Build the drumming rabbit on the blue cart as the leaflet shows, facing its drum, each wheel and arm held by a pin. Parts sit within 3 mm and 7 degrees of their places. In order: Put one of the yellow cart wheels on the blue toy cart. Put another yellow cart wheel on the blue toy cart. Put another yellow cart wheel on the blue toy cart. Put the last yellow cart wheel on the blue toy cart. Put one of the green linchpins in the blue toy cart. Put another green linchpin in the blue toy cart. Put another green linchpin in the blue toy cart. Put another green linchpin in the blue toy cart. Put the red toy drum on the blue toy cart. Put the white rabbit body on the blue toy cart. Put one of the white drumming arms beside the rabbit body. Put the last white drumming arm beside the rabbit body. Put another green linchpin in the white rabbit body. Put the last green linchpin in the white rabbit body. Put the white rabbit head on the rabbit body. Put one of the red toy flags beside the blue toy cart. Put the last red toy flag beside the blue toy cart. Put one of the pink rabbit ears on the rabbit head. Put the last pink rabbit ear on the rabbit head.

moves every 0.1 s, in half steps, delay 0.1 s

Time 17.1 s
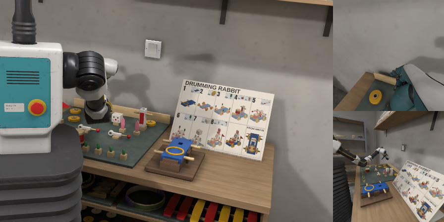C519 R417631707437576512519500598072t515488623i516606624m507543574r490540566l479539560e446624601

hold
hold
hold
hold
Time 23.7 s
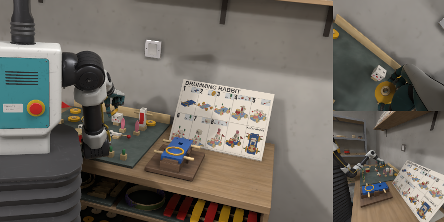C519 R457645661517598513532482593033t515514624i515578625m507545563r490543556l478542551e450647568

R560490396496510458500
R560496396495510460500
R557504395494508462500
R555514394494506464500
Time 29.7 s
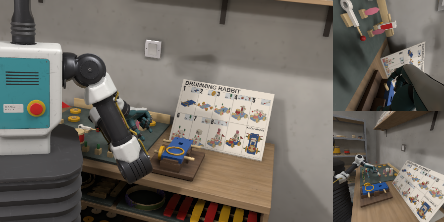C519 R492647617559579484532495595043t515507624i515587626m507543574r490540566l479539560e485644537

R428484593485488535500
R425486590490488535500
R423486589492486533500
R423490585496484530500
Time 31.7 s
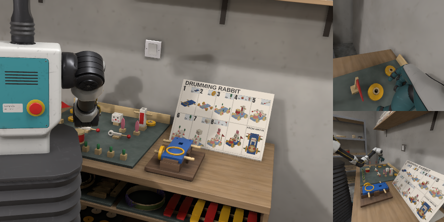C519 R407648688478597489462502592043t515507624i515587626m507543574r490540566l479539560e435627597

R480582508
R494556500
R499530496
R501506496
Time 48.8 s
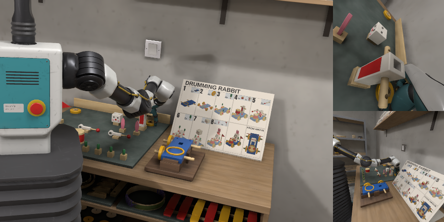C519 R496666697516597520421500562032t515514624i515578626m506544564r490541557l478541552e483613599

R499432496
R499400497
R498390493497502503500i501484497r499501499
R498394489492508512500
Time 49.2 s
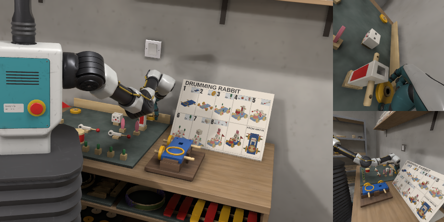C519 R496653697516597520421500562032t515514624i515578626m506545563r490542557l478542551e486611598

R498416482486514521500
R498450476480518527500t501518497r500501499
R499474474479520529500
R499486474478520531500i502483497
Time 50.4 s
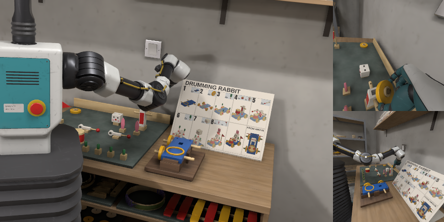C519 R494635683463592485453496588032t515514624i514578625m506545563r490543556l478542551e498603595

R497488471479520529500
R498490470478520531500
R496490469478522531500
R496490469479522529500
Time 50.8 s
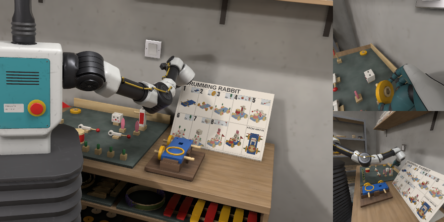C519 R493634678443579479466501594032t515514624i514578625m506545563r490543556l478542551e503603590

R498492470477520528500
R498494470477520530500
R496496471478520531500
R496496469479522529500
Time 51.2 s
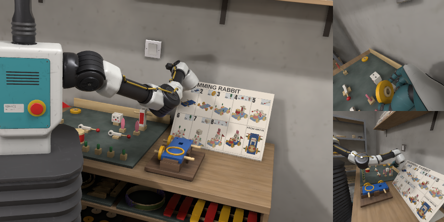C519 R492632672426563477478510597032t515514624i514578625m506545563r490543556l478542551e510602582

R497498467479522529500
R497498467479520529500
R494500468478520531500
R494500468478520531500
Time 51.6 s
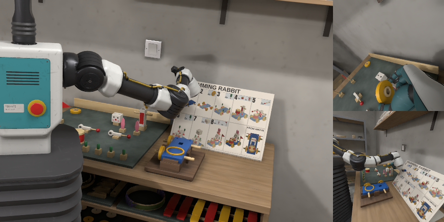C519 R491632667412544481489521597032t515514624i514578625m506545563r490543556l478542551e517598573

R496502471479520529500
R497500473483518524500
R497498480488512517500
R496496488493506508500
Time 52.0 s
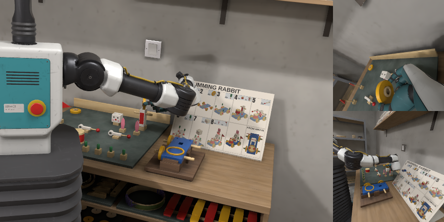C519 R490632662404525488497533594032t515514624i514578625m506545563r490543556l478542551e522592567

hold
hold
hold
hold
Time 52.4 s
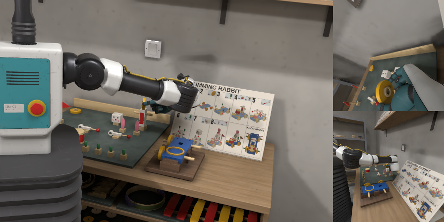C519 R490632662403523489498535594032t515514624i514578625m506545563r490543556l478542551e522592567

B498497496
B493493489
B487487481
B481482474
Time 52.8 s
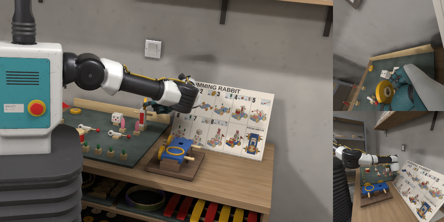C519 R494632659403523491499535594032t515514624i514578625m506545563r490543556l478542551e527592562

B477478467
R500496494 B474475462
B472472458
B471472458
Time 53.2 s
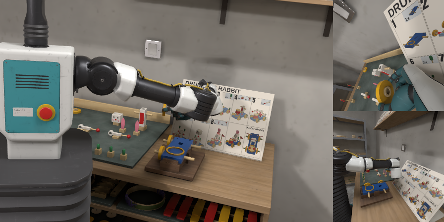C519 R521632642403523501509535593032t515514624i514578625m506545563r490543556l478542551e543592541

B471473459
B473474461
B476477465
B481481471
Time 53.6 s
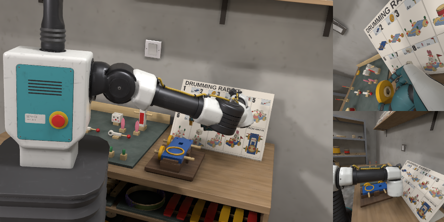C519 R548632619403523512520535592032t515514624i514578625m506545563r490543556l478542551e558592518

B486486479
B491491487
hold
hold
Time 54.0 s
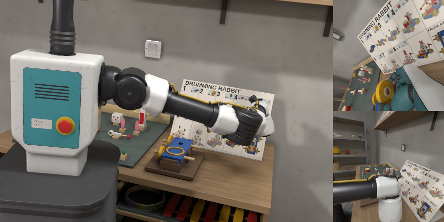C519 R560632607404523518525535591032t515514624i514578625m506545563r490543556l478542551e563591508

hold
hold
hold
hold
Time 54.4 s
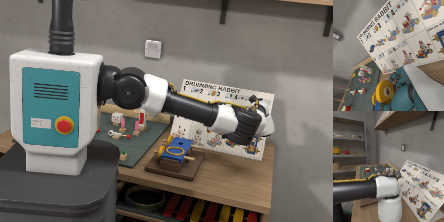C519 R559632608404523517525535591032t515514624i514578625m506545563r490543556l478542551e563592508

hold
hold
hold
hold
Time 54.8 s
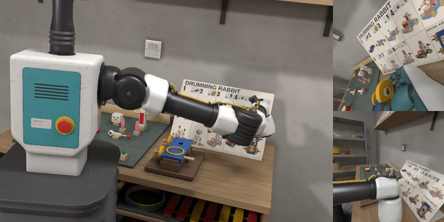C519 R560632608404523517525535591032t515514624i514578625m506545563r490543556l478542551e563592508

hold
hold
Rt500518497i503482497
hold
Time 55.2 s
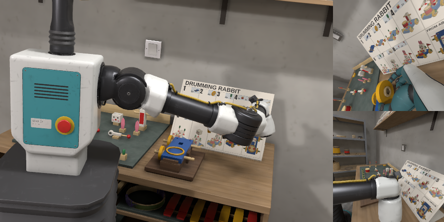C519 R560632608404523517525535591032t515514624i514578625m506545563r490543556l478542551e563592508

hold
hold
R497528497t501519497i501481497
R498564495499502497500t502520497
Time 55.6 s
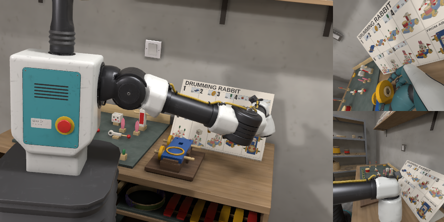C519 R560632608404523517525535591032t514514624i516578626m506545563r490543556l478542551e563593509

R498598495497504497500
R496604494496504494500
R484588498
R473558503
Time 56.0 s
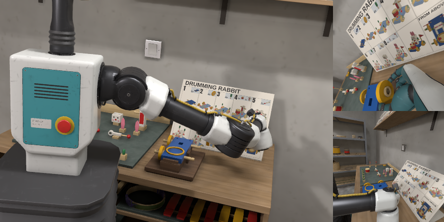C519 R559651607405525519527536589032t514514624i515579626m506545563r490543556l478542551e557607511

R477526505t503519497
R487508500499500497500
hold
R499496497
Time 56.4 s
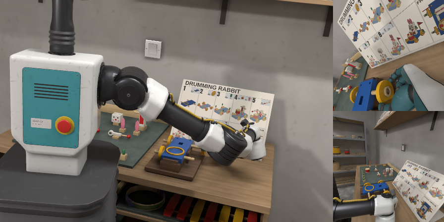C519 R556657608405526518527536589032t515514624i515578626m506545563r490543556l478542551e555610512

hold
hold
R494496500t502518497i502482497
R487496502
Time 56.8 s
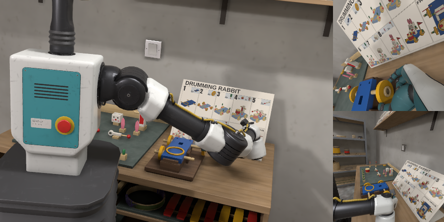C519 R556657608405526518527536589032t515514624i515578626m506545563r490543556l478542551e555610512

R480496503
R473496505498502499500
R465496509t501519497i501481497
R461496509
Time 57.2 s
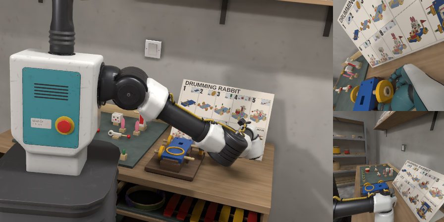C519 R553657609405527519528537589032t516514624i515579626m506545563r490543556l478542551e556610510

R461496509
R466496507
R477496505
Rt500517497i502482497
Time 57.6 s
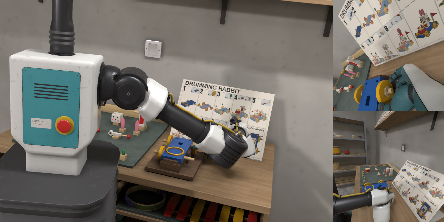C519 R546657611406527519528537589032t516514624i514579625m506545563r490543556l478542551e555611508

hold
hold
hold
hold
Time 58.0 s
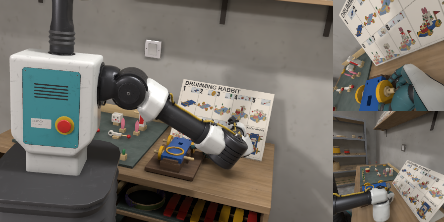C519 R545657611405527519528537589032t515514624i514579625m506545563r490543556l478542551e555611508

R498498499t501517498
hold
hold
hold
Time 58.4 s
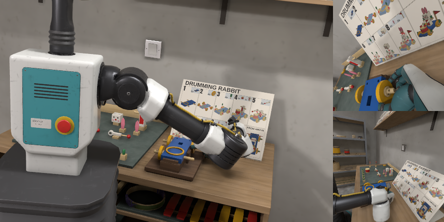C519 R545657611405527519528537589032t515514624i514578625m506545563r490543556l478542551e555611509

hold
Rt500510499i501490499
Rt500501500i500499500
Rt500498500i500502500
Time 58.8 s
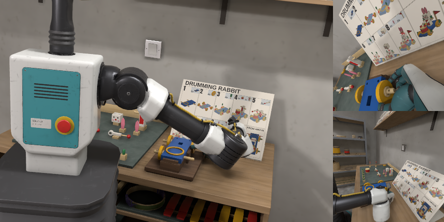C519 R545657611405527519528537589033t515514624i514579625m506545563r490543556l478542551e555611509

Rt500496500i500504500
Rt500495500i500506500m500499502r500499502l500499501
Rm500499506r500498504l501498503
R498496499t500498500i501502500m500498507l501498506
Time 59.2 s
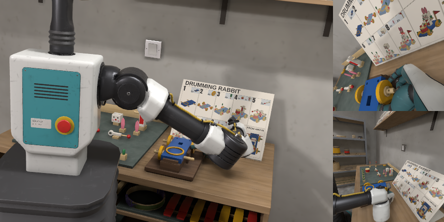C519 R545657611405527519528537589040t515509624i514584626m506544564r490542557l478541551e555611509

Rm500499507r500499506l501498504
Rt500501500m500500505l500500502
Rm500501504r500500504l500500502
Rr500500502l500500502
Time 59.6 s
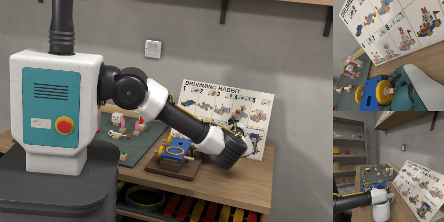C519 R545657611405527519528537589040t515508624i515585626m506543572r490541563l479539556e555611509

Rr500500502l501499502
Rr500500502l500500502
hold
Rl500500501
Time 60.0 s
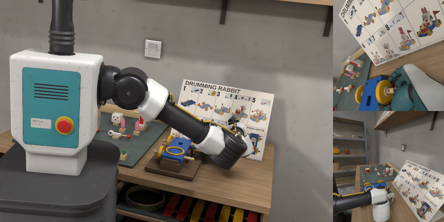C519 R546657611405527519528537589040t515509624i515585626m506543574r490541565l479539559e555611509

hold
R501496498
R520496492
R538490488
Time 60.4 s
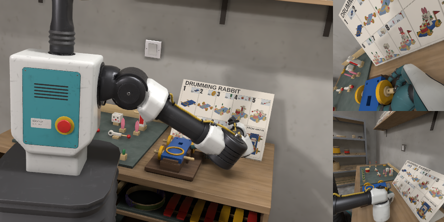C519 R546657611405527519528537589040t515509624i515585626m506544574r490541566l478539560e555611509

R540460489
R522428497501500498500
R494410523501504490500
R469412551502508482500
